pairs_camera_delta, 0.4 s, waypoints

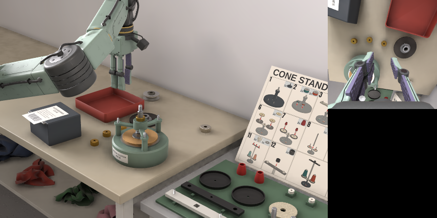R -121 -85 1624, -2 91 41, 53 -34 78, 37. Base. Camera 1571, 2 -91 -42

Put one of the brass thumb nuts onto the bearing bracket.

position x=-5 y=+55 z=+37 rotation rx=+1.0 ry=-29.7 rz=-13.4 | base forward=+0 left=+0 turn_left=+0.0
